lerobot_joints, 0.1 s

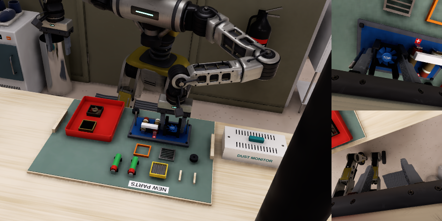R joints 129 66 -117 130 108 -88 50, 325 -246 1024, 0 0 -100, 17 -98 0, 60. L joints 78 64 -88 120 80 -85 72, 371 252 885, 1 0 -100, 26 -97 0, 58. Torso joints 401. Camera 1172 513 1614, -74 -27 -62, -40 91 8
{"right_j1.pos": 129.4, "right_j2.pos": 65.5, "right_j3.pos": -116.6, "right_j4.pos": 129.5, "right_j5.pos": 108.2, "right_j6.pos": -87.8, "right_j7.pos": 50.0, "right_grip.pos": 55, "left_j1.pos": 77.6, "left_j2.pos": 63.7, "left_j3.pos": -88.2, "left_j4.pos": 120.0, "left_j5.pos": 80.2, "left_j6.pos": -84.6, "left_j7.pos": 71.6, "left_grip.pos": 53, "t1.pos": 401.2}

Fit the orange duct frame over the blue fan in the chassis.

{"right_j1.pos": 129.4, "right_j2.pos": 65.6, "right_j3.pos": -116.6, "right_j4.pos": 129.5, "right_j5.pos": 108.2, "right_j6.pos": -87.8, "right_j7.pos": 50.0, "right_grip.pos": 55, "left_j1.pos": 78.1, "left_j2.pos": 63.9, "left_j3.pos": -87.8, "left_j4.pos": 120.3, "left_j5.pos": 80.8, "left_j6.pos": -85.2, "left_j7.pos": 71.6, "left_grip.pos": 58, "t1.pos": 401.3}
